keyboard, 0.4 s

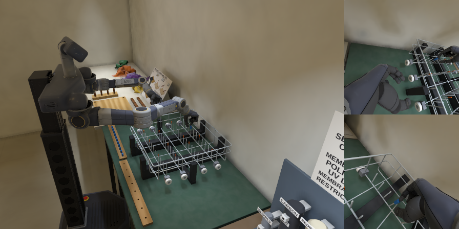R 117 822 1379, 3 100 3, 73 -4 69, 7, tips 15 30 125, 16 62 124, 7 44 73, -10 41 64, -22 39 58. L -110 814 1620, 5 47 -88, -86 -43 -27, 46, tips 14 -16 124, 23 -77 125, 6 -78 125, -10 -40 66, -22 -39 59. Base. Camera 986, 0 48 88, 100 0 0

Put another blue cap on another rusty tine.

R> r2 z3 thumb 0 -1 0 index -1 4 0 ring 0 -1 1 L> d1 x1
